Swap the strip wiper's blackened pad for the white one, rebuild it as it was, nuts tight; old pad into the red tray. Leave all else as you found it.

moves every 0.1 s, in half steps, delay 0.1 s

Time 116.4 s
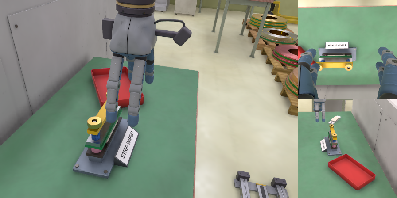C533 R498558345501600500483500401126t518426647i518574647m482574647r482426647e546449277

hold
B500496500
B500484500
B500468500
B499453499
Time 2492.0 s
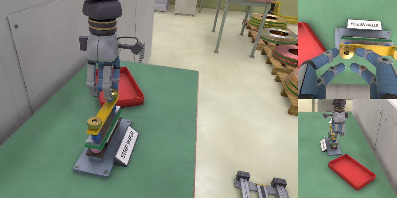C533 R479576377500600500470500405039t518472647i518527647m482518645r482482645e535458324

R510502515500616500500t500500499m500509502r500491502
R514500513500616500500t500502500r500495501
R515500510498614500500m500503500r500497500
R515500506498614500500r500498500
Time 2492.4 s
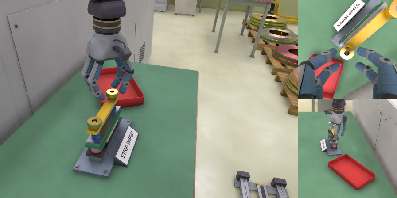C533 R481576380500600500410500456040t518472647i518528647m482527647r482473647e536458325

R517502504498614498500m500501500
R518500500498616498500
R518500498500616500500
R515500494500616500500
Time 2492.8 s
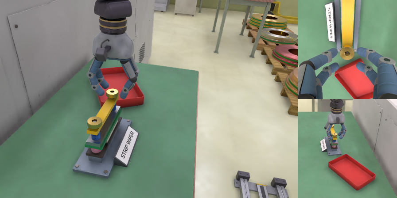C533 R485576380500600500406500534040t518472647i518528647m482528646r482472647e538457325

R515500490500614500500
R511500487498614500500
R509500487498608500500
R505502491498570500500
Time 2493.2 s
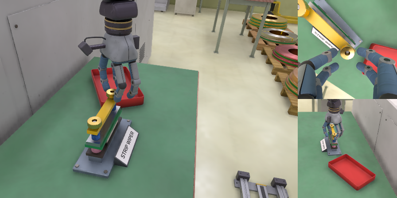C533 R487576378500600500458500591040t518472647i518528647m482528646r482472647e540456324

R504500496500530500500
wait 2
Rt500502500i500498500m500499500r500502500
Rt500505500i500495500m500495500r500505500
Rt500505500i500495500
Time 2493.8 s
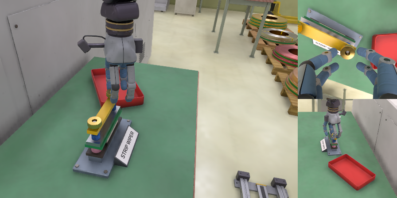C533 R488576377500600500470500596038t518473647i518527647m482527646r482473647e540456323

Rt500505500i500495500m500495500r500505500
Rt500505500i500495500m500495500r500505500
Rt500504500i500495500m500495500r500505500
Rt500502499i500497499m500498499r500502499
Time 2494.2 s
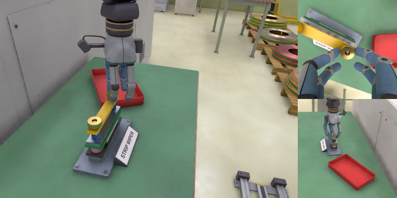C533 R488576377500600500470500595027t518479647i518523647m482521646r482479647e540456323

Rt500506498i500491497m500493498r500507498
Rt500510496i500485494m500488495r500512495
Rt500511496i500483494m500487495r500513495
R500498500500498500500t500513496i500482494m500489496r500511496
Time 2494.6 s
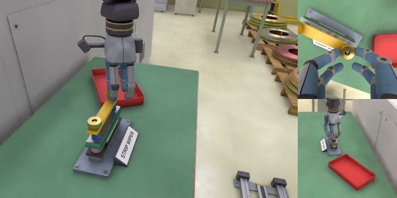C533 R488576377500600500470500596025t518480646i518521646m482512643r482488644e540456323

R498498502500490500500i500482494
R498498504500478500500t500512496m500497500
R497500506500458500500m500499500r500502500
R495500509502438500500t500509497i500487496m500503501r500497501
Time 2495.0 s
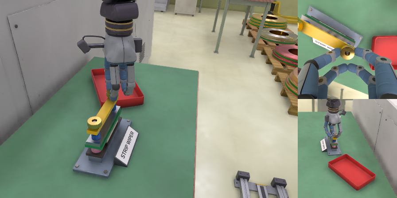C533 R487576377500600500464500593024t519481647i518521646m482507642r482494642e540456324

R491500511502414500500t499508497i500488496m500503501
R487498512502394500500t499507498i500490498m500504502r500496502
R485500510500384500500i500490497
R485498508500380500500t499508498i500489497m500501501r500499501
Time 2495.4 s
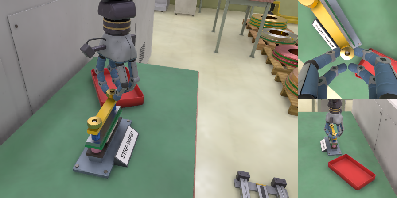C533 R485576379500600500414500551024t519480647i518520646m482510643r482490643e538457325

R485500506500380502500t499508497i500490497
R482500500502380502500t499506498i500493498m500502501r500497501
R482500498502380502500m500503501
R483500492502380500500i501494498m500504501r500496501
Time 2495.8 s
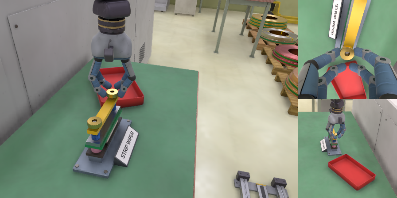C533 R482576380500600500404500471025t519479647i518521647m482512644r482489644e536458326

R485500490502380500500m500502500r500498500
R486500485502380500500t500508497i501492497m500499499r500501499
R492500483500382500500t500509497i501490497m500497499r500503499
R494500481500382500500t500512496i501487496m500493498r500507498
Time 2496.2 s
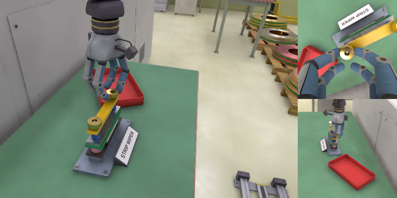C533 R480576378500600500449500414025t518479647i518521646m482514645r482486644e535458325

R498500480500382500500t500513495i501484495m500492497r500508497
R500500482502384502500
R502500484500402500500t499511496i501487496m500498499r500502499
R505498489500428500500t499510497i501489497m500502501r500498501
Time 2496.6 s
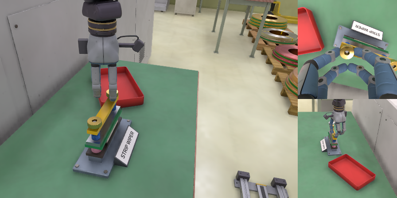C533 R479576374500600500536501407024t520480647i518520646m482507642r482493642e536457323

R499500494500460500500t498509497i501490497m500503501r500497501
Rt499509497i501491497m500503501r500497501
R500500498t499508497i501491497m500503501r500497501
Ri501492498
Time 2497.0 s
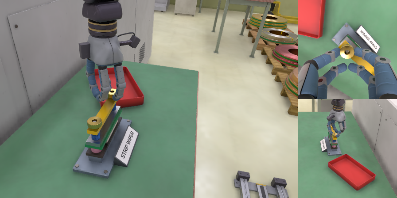C533 R479576373500600500558500419024t519480647i518520647m482509643r482491643e536457322

Rt500506498i501493498r500499500
R500500500500506500500t500502500i500498500m500499500r500501500
R500500502500514500500t501500500i500501500
R498500504500528500500t500499500m500500499r500500499
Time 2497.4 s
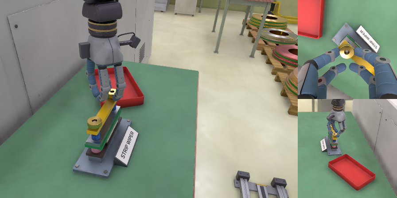C533 R479576373500600500554500416026t519478647i518521647m482510644r482490643e536457322

R497500506500544500500i500501500m500501500r500499500
R497500510498574500500i500501500m500502500r500498500
R498500514498600500500t500498500i500503500m500504501r500496501
R500500518498612500500t500494500i500507500m500511502r500489502
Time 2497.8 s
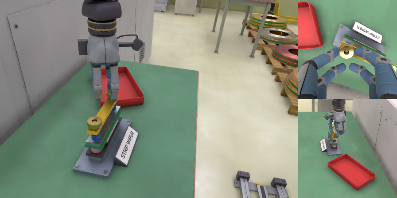C533 R479576375500600500509500400029t519477647i518522647m482512643r482489643e535458324

R502500518500616500500t499492499m500514502r500486502
R506502517500616500500t499495499m500512502r500487502
R510502515500616498500t500500499i500501500m500508502r500491502
R514500513498616500500t500502500m500505501
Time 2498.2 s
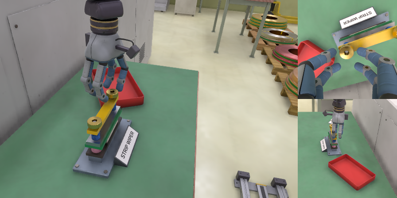C533 R480576378500600500442500418042t518470646i518528647m482524646r482476645e535458325

R515500508498616500500
R517500506498616500500
R517502504500616498500r500499500
R518500500500616500500
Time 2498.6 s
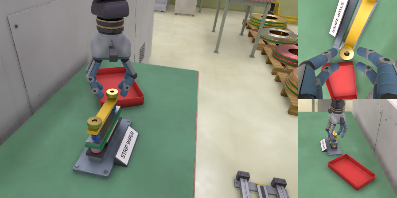C533 R483576380500600500400500496040t518472646i518528647m482528646r482473646e537458326

R516500496500616500500
R515498494498616500500
R513500490498616500500
R513500486498616500500
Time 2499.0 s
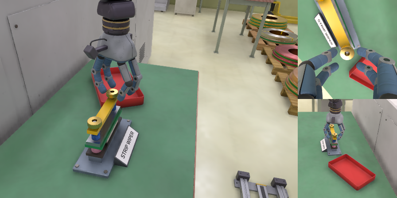C533 R486576379500600500428500570040t518472646i518528647m482528646r482472647e539456325

R508500485500616500500
R506500483500616498500
R502500482498616498500
R498500482498616500500
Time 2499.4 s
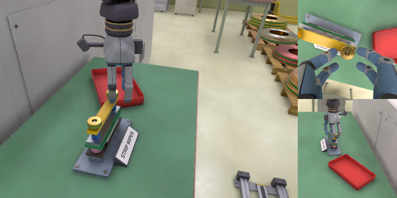C533 R488576376500600500501500600040t518472646i518528647m482528646r482472647e540455323

R496500484500616500500
R492500485500616500500
R488502487498616500500
R486500487498616500500
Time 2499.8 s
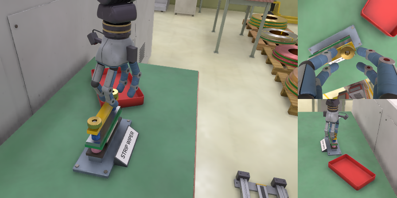C533 R486576372500600500574500568040t518472646i518528647m482528646r482472647e540455321

R485500492500616500500
R483500496500616500500
R482500498498616500500
R482500502498616500500
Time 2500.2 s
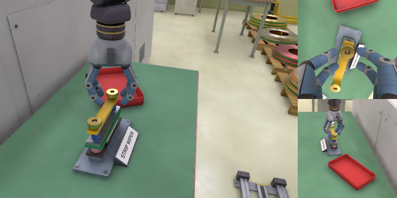C533 R483576371500600500600500493040t518472646i518528647m482528646r482472647e538455321

R484500504498608498500
R490502503500570498500
R496500502500530500500
R500500500
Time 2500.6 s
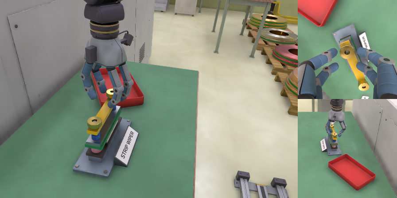C533 R481576372500600500583500445040t518472646i518528647m482528646r482472647e537456322

hold
Rt500501500i500497499m500499500r500502500
Rt500505500i500494499m500495500r500505500
Rt500508500i500494500m500492500
Rt500505500m500496500r500505500
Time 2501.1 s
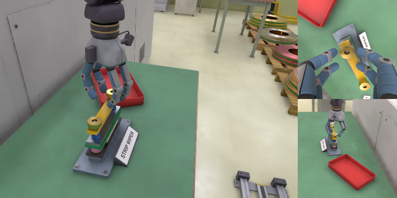C533 R481576372500600500583500444034t518475646i518525646m482526646r482475647e537456322

Rt500505500i500496500m500495500r500505500
Rt500499500i500496500m500496500r500505500
Rt500502499i500497499m500497499r500502499
Rt500506498i500491497m500492498r500507498
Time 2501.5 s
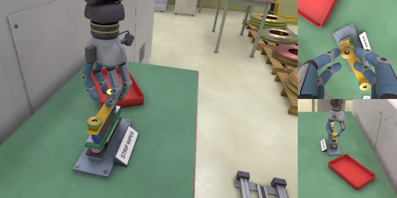C533 R481576372500600500583500444028t518478647i518521647m482520646r482480646e537456322

Rt500512496i500485494m500488495r500512495
Rt500512496i500484494m500487495r500513495
R500500500500498500500t500513496i500483494m500490496r500511496
R502500500500490500500r500505498
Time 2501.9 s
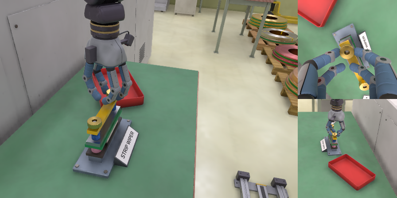C533 R481576372500600500583500444025t518480646i518520646m482510642r482490643e537456322

R504500500500478500500
R506498497500458500500m500498500r500502500
R510500497502438500500
R514500496502414500500
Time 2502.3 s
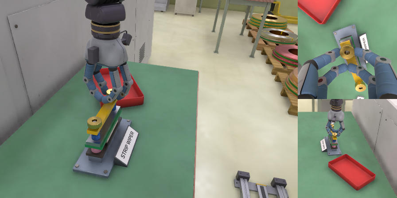C533 R482576372500600500593500463024t519480646i518520646m482507642r482493642e537456321

R516500498500396500500
R516500502500384500500t499511496i500484495m500499500r500501500
R517498504500380500500t499509497i500488497m500503501r500497501
R515498508502380500500
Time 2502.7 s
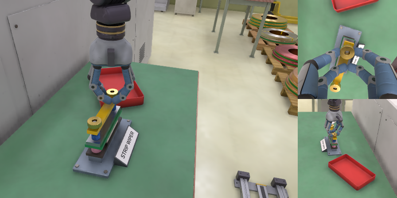C533 R485576372500600500594500534024t519480646i518521646m482507642r482493642e539455321

R514500513502382500500t499508497
R510500515500382502500t500507498i500488496r500498501
R508500517500380500500t500507498m500501501
R504500518500380500500m500502501r500498501
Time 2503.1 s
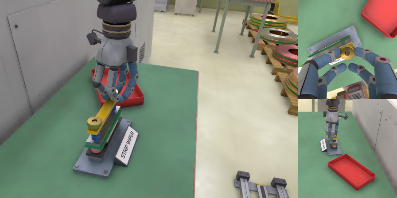C533 R487576374500600500539500592024t519480646i518521647m482509643r482490643e540455322

R500500518502380500500t499506498i501490497m500503501r500497501
R500500516500382500500i501490497m500502500r500498500
R496500515500382500500t499505498i501492497m500502500r500498500
R489500513500382500500t499507498i501489497m500499500r500501500
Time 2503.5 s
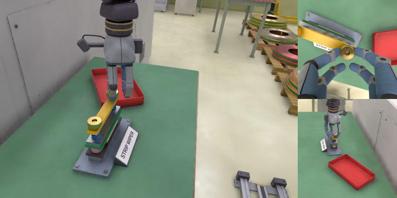C533 R488576377500600500468500595025t519480647i518521647m482512644r482488644e540456324

R487500514502380502500t500508497i501488496m500498499r500502499
R485500510502380502500t500505499i501491498m500501501r500499501
R483500508502380500500t500506498i501490497m500501500r500499500
R482500502502382500500t499505499i501492498m500503501r500498501
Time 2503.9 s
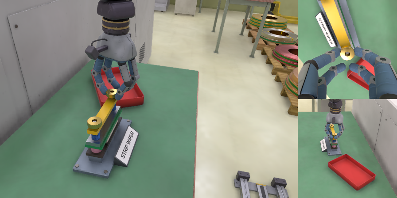C533 R485576380500600500405500530025t519480647i518521647m482511644r482488644e538457326

R482500498500382500500i501492497r500498500
R482498498500382500500t499507498i501492497m500500501r500499500
R483500492500380500500t499506498i501493498m500501500r500499500
R485498490502380502500i501493498
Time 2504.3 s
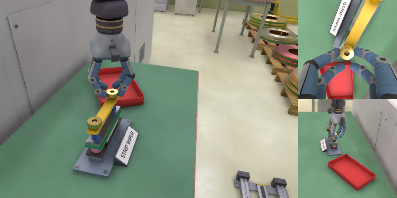C533 R481576379501600500413500451025t519479647i518520646m482513645r482486644e536458326

R486500487502382502500t500508497i501491498m500498499r500501500
R492500485502382502500t500506498i501493498m500501500r500499500
R494500483500382500500t500508497i501491497m500498499r500502499
R500500480500382500500t499506498i502492498m500501500r500500501
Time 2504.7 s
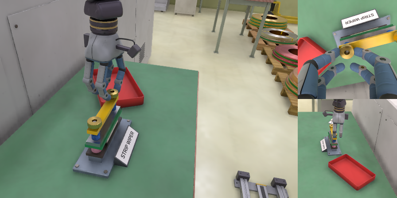C533 R479576377500600500468500405025t519479647i518520647m482513644r482486644e535458325

R500500482500386500500t499507498i502491498m500499500r500501500
R504500485502404500500i502492498m500500501r500499501
R503500490502428500500t500508497i502491497m500498500r500502499
R503500494500460500500t500507498i502492497m500501500r500499500
